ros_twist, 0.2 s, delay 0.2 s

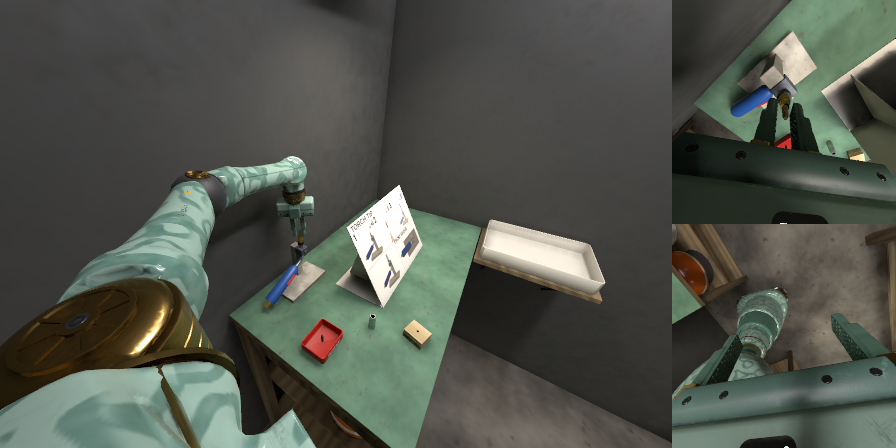R 314 -266 1237, 0 0 -100, 0 -100 0, 110. L 439 634 1074, 2 -2 -100, 77 -64 3, 17. Base. Head 48 31. Camera 95 67 1505, 57 63 -52, 74 -67 0

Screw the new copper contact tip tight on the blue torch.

right_twist: {linear: {x: 0.000, y: 0.000, z: 0.000}, angular: {x: 0.00, y: 0.00, z: 0.00}}
right_gripper: {position: 0.110}
left_twist: {linear: {x: 0.000, y: 0.000, z: -0.001}, angular: {x: -0.05, y: 0.05, z: 1.84}}
left_gripper: {position: 0.017}
cmd_vel: {linear: {x: 0.000, y: 0.000}, angular: {z: 0.00}}
head: {pan: 0.00, tilt: 0.00}
